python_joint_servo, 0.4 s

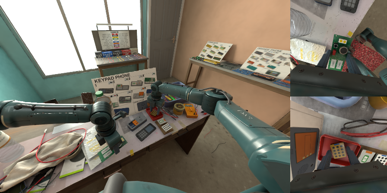R joints 76 27 -88 58 82 -79 -100, 588 -212 28, 0 1 -100, -75 -66 -1, 46. L joints 95 27 -107 115 88 -75 26, 365 62 91, -1 0 -100, -88 -48 1, 49. Torso joints 327. Base. Head -14 36. Camera 114 -21 530, 78 -20 -59, -24 -97 0
right.servo_j([1.328, 0.472, -1.544, 1.016, 1.437, -1.379, -1.738])
right.gripper.move(0.046)
left.servo_j([1.650, 0.464, -1.864, 1.999, 1.541, -1.307, 0.455])
left.gripper.move(0.049)
torso.move(0.327)
base.move(0.000, 0.000, 0.000)
head.move(-0.246, 0.628)

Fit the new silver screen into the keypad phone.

right.servo_j([1.379, 0.574, -1.555, 1.203, 1.459, -1.423, -1.566])
right.gripper.move(0.050)
left.gripper.move(0.044)
